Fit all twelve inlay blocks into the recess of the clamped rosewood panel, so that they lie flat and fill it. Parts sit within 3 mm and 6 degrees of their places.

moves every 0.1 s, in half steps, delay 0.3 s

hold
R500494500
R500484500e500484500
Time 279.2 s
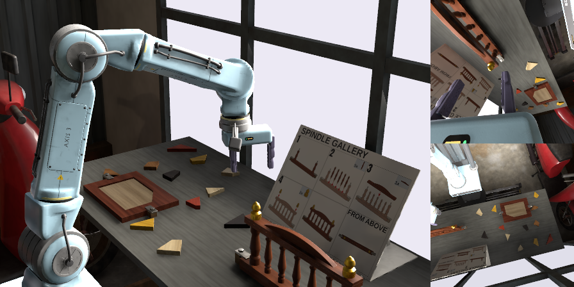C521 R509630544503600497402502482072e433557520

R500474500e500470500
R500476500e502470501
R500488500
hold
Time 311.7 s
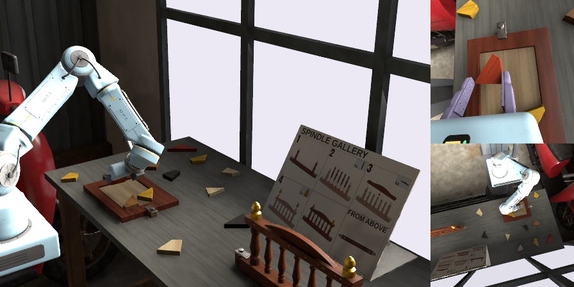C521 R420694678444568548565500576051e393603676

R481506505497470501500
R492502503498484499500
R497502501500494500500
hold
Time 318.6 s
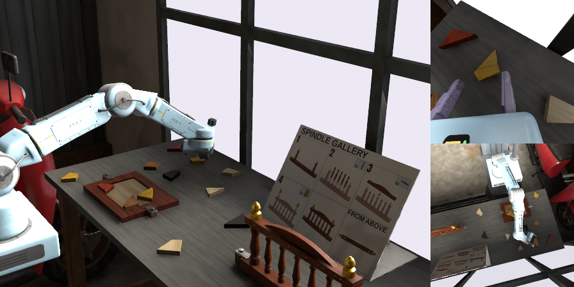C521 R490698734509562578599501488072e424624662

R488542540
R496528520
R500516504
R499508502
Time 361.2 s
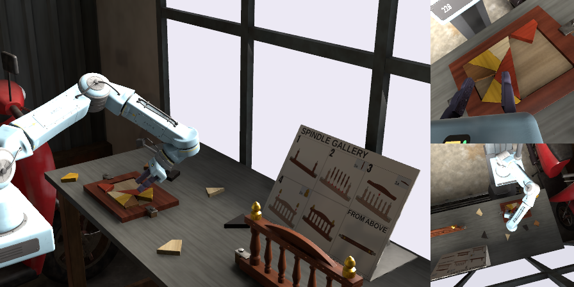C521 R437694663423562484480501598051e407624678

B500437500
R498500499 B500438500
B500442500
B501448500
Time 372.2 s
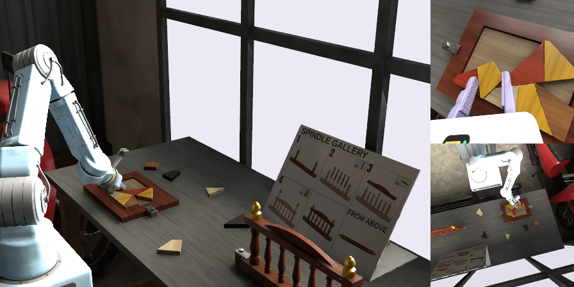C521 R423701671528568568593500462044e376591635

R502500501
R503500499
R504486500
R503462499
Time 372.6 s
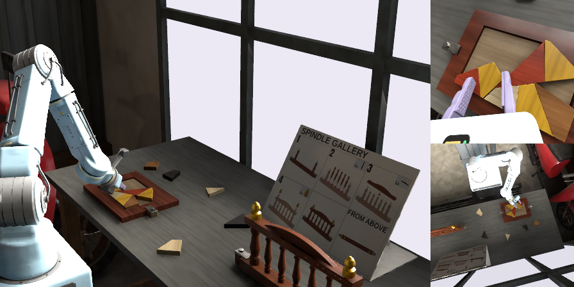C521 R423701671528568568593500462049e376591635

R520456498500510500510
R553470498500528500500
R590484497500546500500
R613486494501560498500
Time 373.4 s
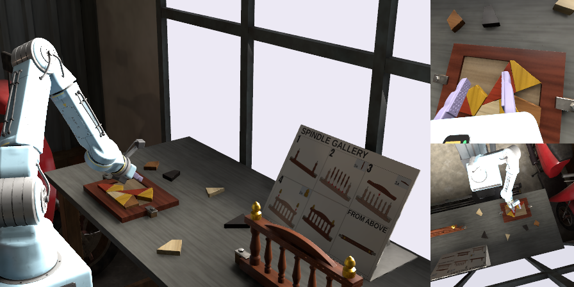C521 R444692669551567553572500431059e378588633

R620520491501568498500
R604528493499560497500
R575528496499542497500
R546520497500526500500
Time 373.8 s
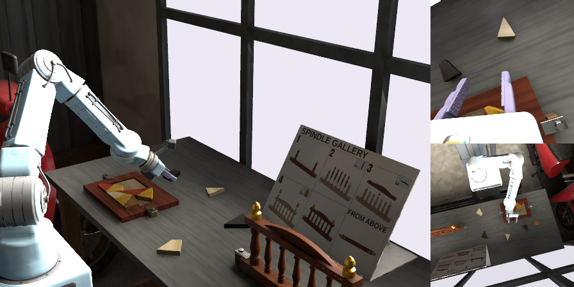C521 R472693667572567520527500404059e380604643

R523508496500512500500
hold
hold
hold
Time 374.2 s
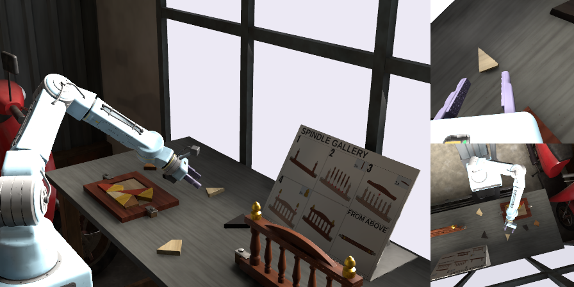C521 R486698666574567499499499400059e384617649

hold
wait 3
R524518510501502498494
R544534518
R540534512
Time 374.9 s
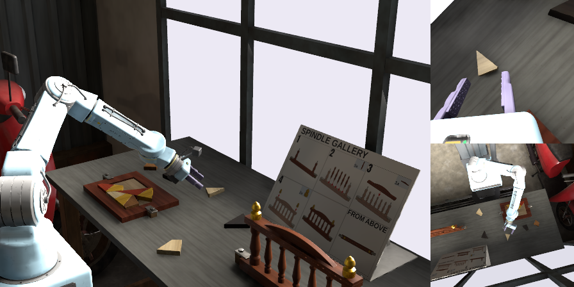C521 R487698665575566498499499400059e383618649

R520520504
R506512502
R501508503
hold
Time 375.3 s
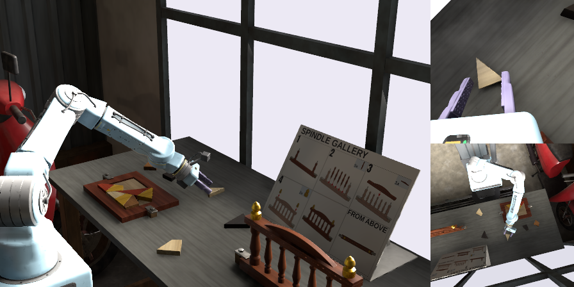C521 R494704668575566498498499400053e390625651

R500500500500500500487
hold
hold
hold
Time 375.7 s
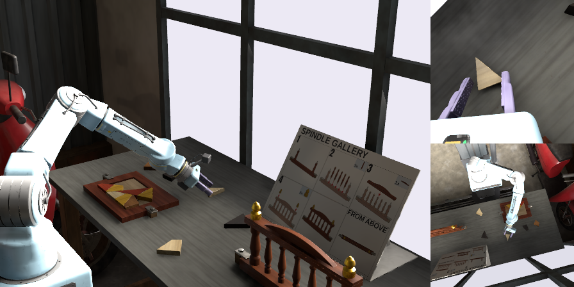C521 R494705668575566498498499400052e390626651

R500500500500500500493
hold
R498494499
R500464500e491478494
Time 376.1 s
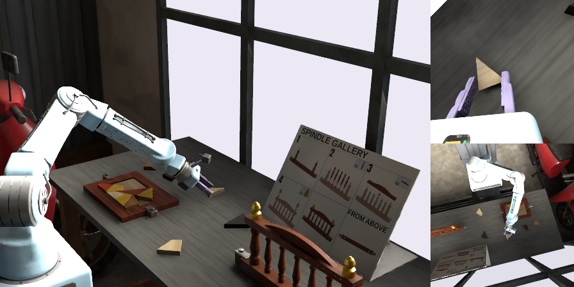C521 R494705668575566498498499400044e390626651

R498438499500496500500
R486446492502480501500
R472472484500464500500
R461484478500450500500
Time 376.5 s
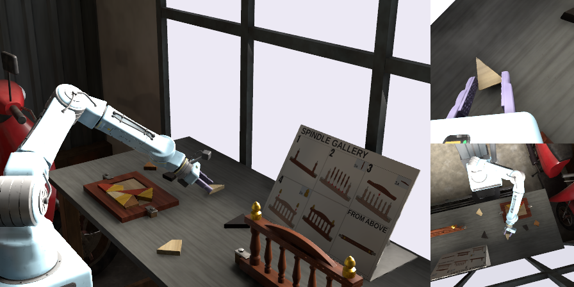C521 R494698668575566499499499400044e389621650

R455484477500442500500
R452484474502436501500
R448490474502432501500
R444494473502430501500e582436425
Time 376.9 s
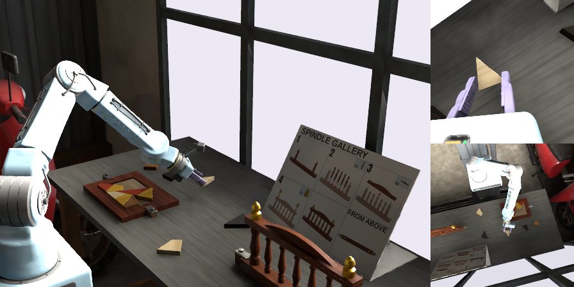C521 R486693664571566524533499406044e396599639

R445498471499430502500
R445500471499428502500
R444500469501428503500
R442502468501428503500
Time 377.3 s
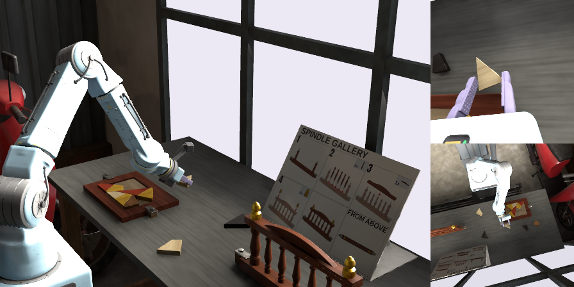C521 R474691658550566556575499434044e412585624

R444506469499430502500
R444512467497428501500
R446518467499428502500
R450520469499434502500
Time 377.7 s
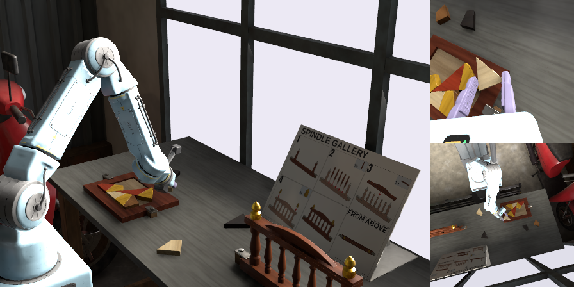C521 R461691652514566574598500481044e423582615

R459520475500446500500
R469514481500460500500
R486510488498476499500
R496506494498490499500
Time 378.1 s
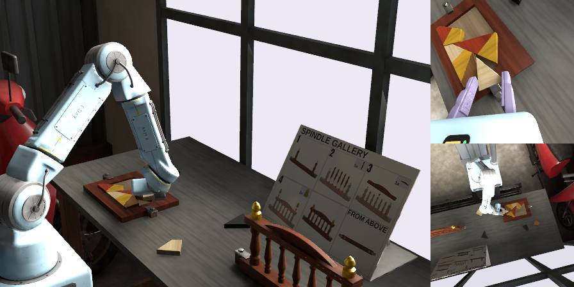C521 R450694646478566572596501528044e430585613

hold
R500502500
hold
hold
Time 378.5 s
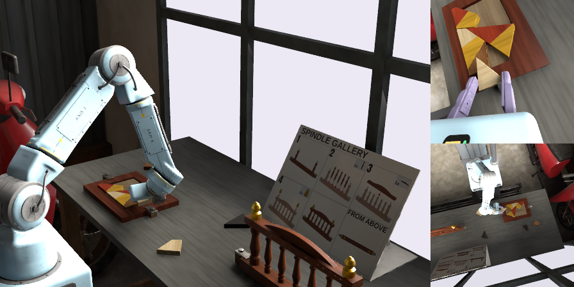C521 R448696644471566569592501538044e432587614

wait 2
R500500532
R498502558
R498502553
R498502532
R501504513
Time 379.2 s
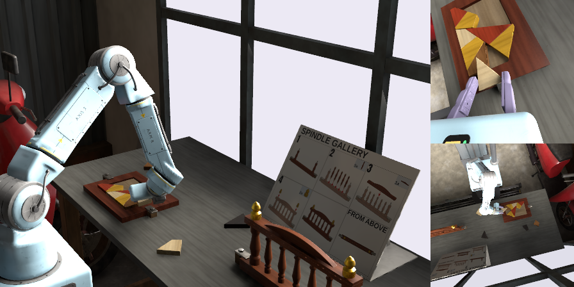C521 R448696649471566569592501538044e430587616

R500510506
R499516502
R499520502
R497514503
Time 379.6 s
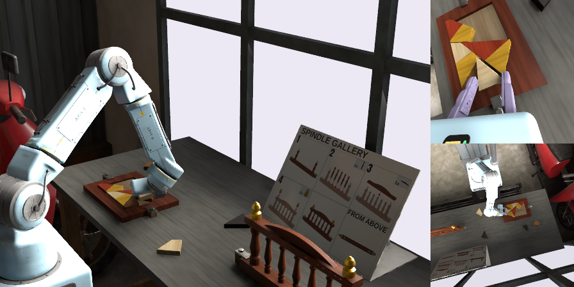C521 R448697655471566569592501538044e429589618

R494506504
R494500504
hold
R500502500
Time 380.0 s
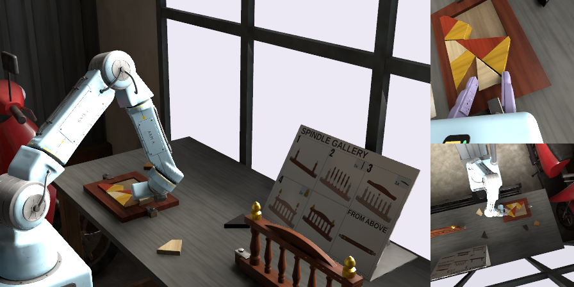C521 R447700655471566569592501538044e430591619

R500506500
hold
hold
R500500500500500500510
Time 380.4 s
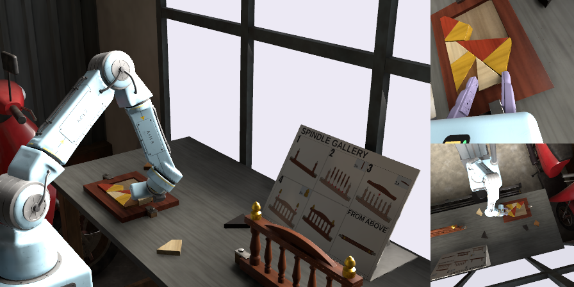C521 R446700656471566569592501538044e430591619

R500500500500500500506
hold
hold
hold
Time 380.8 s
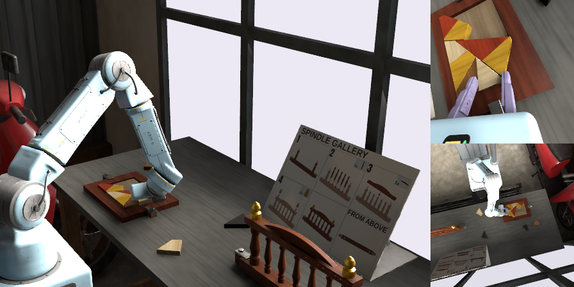C521 R446701656471566569592501538044e430592619

R500500500
R502496501
R502474501e485482494
R507456499500502500521
R528462483500512500500
R558482468500524500500
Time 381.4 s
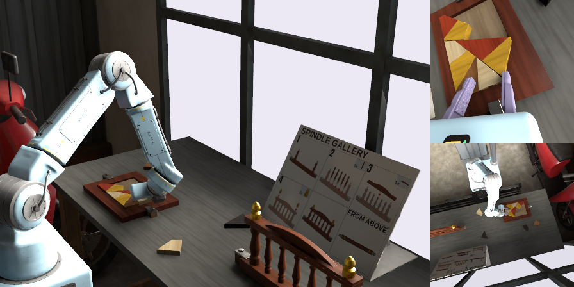C521 R447700656471566569592501538050e429590619

R584488452500536500500
R598486445500542500500
R606488441500546500500
R608494440500548500500
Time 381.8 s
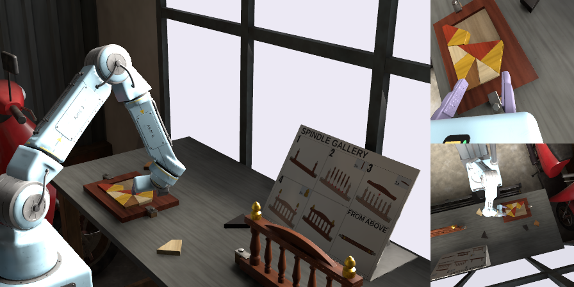C521 R455693651479566572596501527071e431586613

R604498441500546500500
R605500439498546499500e529510482
R605502439498546499500
R604504441500546500500
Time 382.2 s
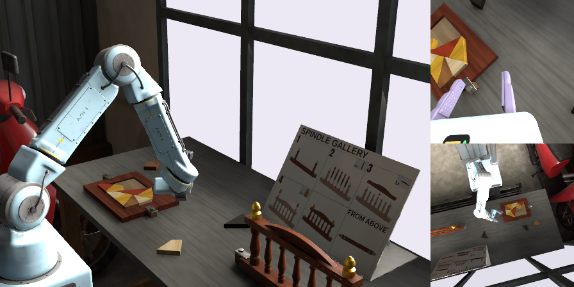C521 R477691638505566575600501493071e439585605

R607510440500546500500
R601520442500544500500
R591526446500540500500
R575526455498534499500
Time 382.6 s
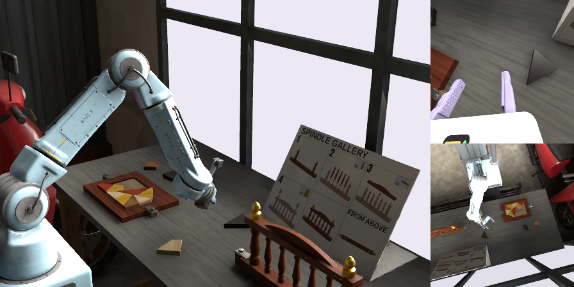C521 R500692625529567568591501459071e446589601

R548518472499522497500
R525510486501512498500
R510504496500506500500
hold
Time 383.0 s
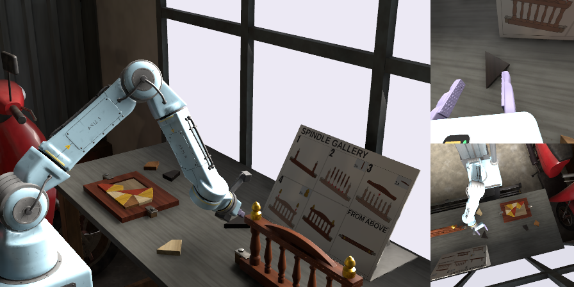C521 R518697614547567557577501436071e452595600

R499500502
hold
hold
hold
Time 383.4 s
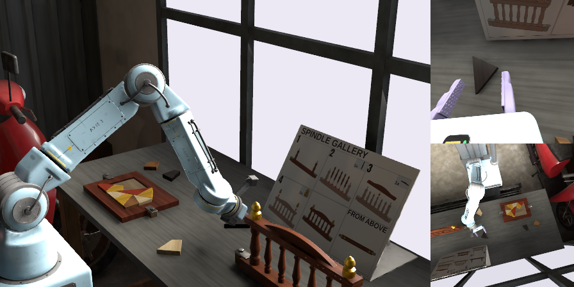C521 R520698613549567555574501433071e453596600

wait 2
R507518525500500500494
R514534545
R515536538
R508522516
R502512505
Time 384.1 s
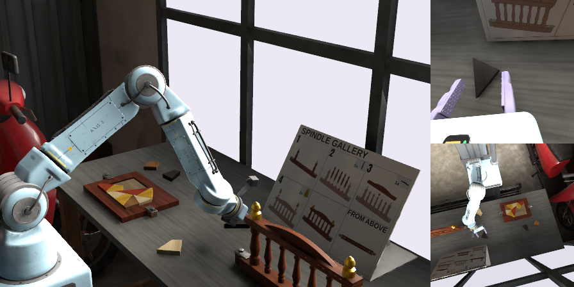C521 R522702618549567555574501433065e454599603

R498508504
hold
R500500500500500500487
hold
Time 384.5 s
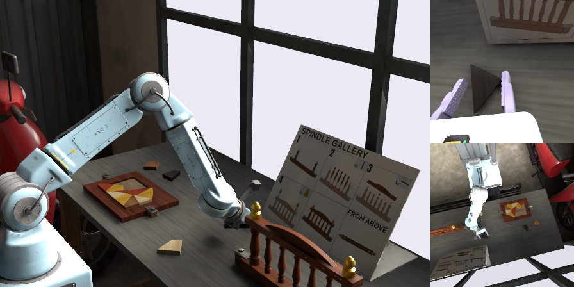C521 R523705620549567555574501433065e455603605

R500500500
R500500500500498500492
hold
hold
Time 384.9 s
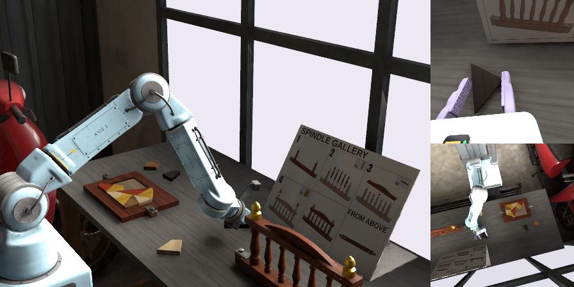C521 R523705620549567555574501433056e455603605

R500494500500502500504
R500466500
R495438502
R472446517497502503500
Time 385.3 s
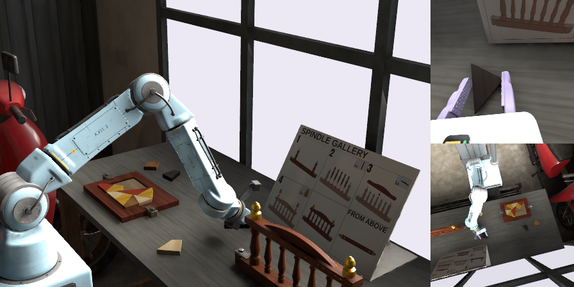C521 R523705620549567556575501433055e455602605

R444472536493504506500
R418484553490504509500
R402484560488506508500
R396484566490508509500
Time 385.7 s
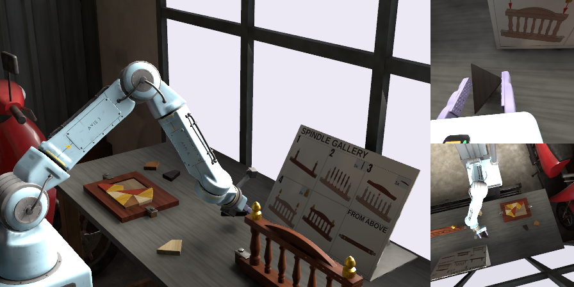C521 R517695624549569553573501432055e446593606

R396488566490508509500
R394494565493506508500
R394498565493506506500
R396502566496508505500
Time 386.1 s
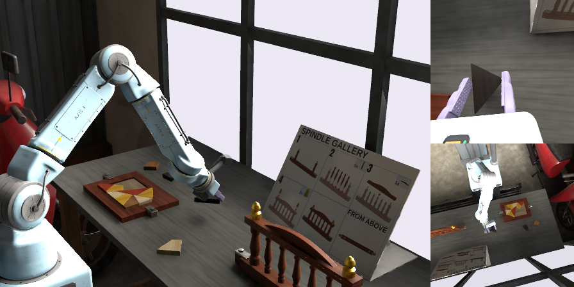C521 R496692637546576545570500429055e427585615

R396500564499508502500
R395502563501506498500
R394502565502506496500
R394504565505508493500
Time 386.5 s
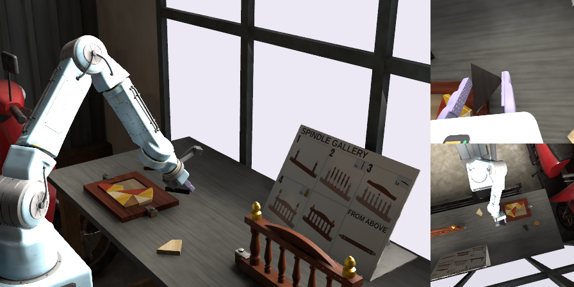C521 R473692651546579541566500425055e407582623

R394508565507508492500
R393514562508506490500
R395518561509506489500
R407516555507506488500
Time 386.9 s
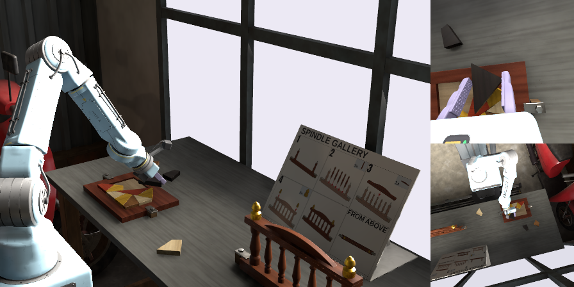C521 R451692665552575540562500421055e380587632

R423514546506504490500
R449510531505502493500
R474506515
R491502507501500498500
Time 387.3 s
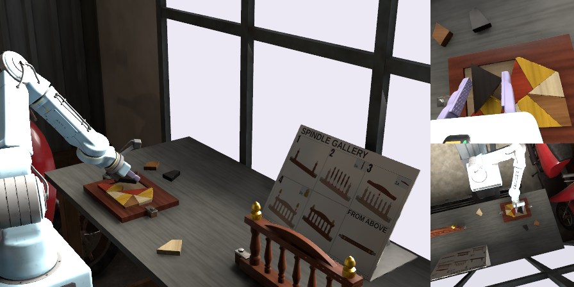C521 R431696678559569542558499419055e351599635

hold
hold
hold
hold
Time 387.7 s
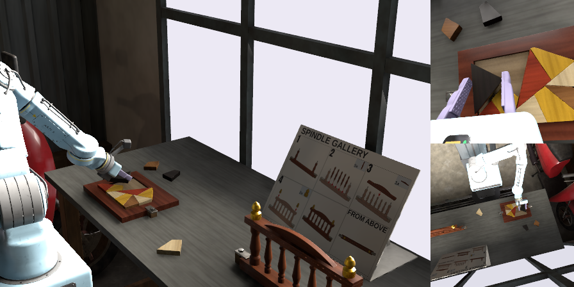C521 R427696680561567543558499419055e346603635

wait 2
R489498500502502501500
R480498501503502499500
R485502500
R493510501
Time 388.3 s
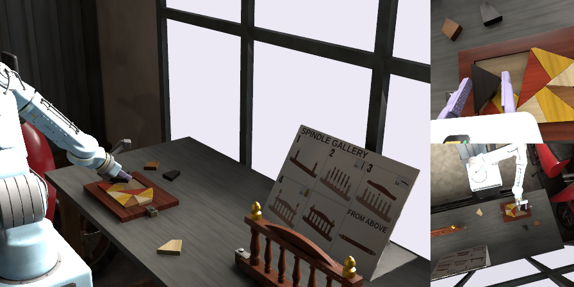C521 R427696680561567543558500418055e345602634

R498520499
R498526499
R496518498
R493506497
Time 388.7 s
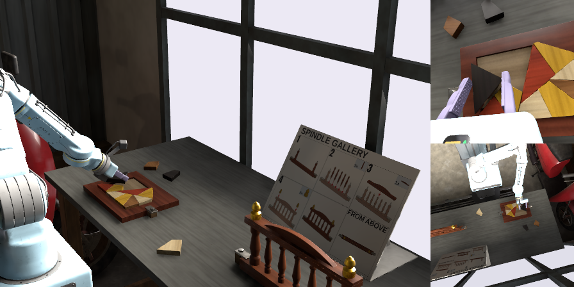C521 R425698680562566543557500418055e342605635

R491500496
hold
R498502499
hold
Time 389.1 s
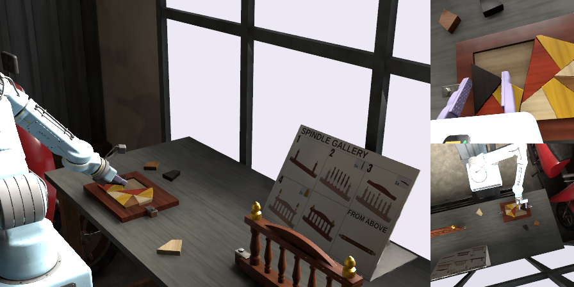C521 R423700679562566543557500418055e341607635

hold
hold
R500500500500500500510
R500500500500500500506
hold
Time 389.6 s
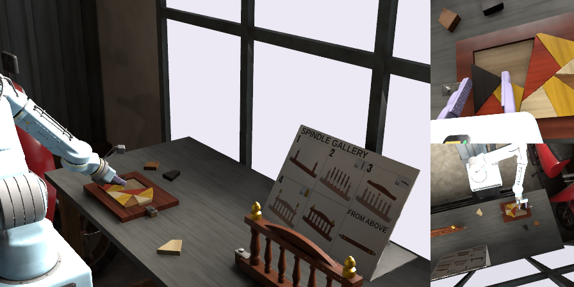C521 R423701679562566543557500418055e341608635

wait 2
R503498499
R503486497
R503464499
R505458515500504500504
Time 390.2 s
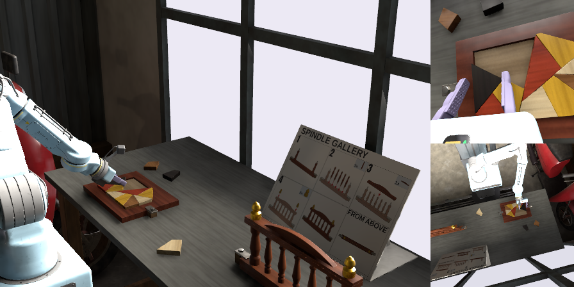C521 R423701679562566543557500418061e341607635

R515468543500512500500
R529480572501520498500
R538486593501526498500
R539492600501530498500
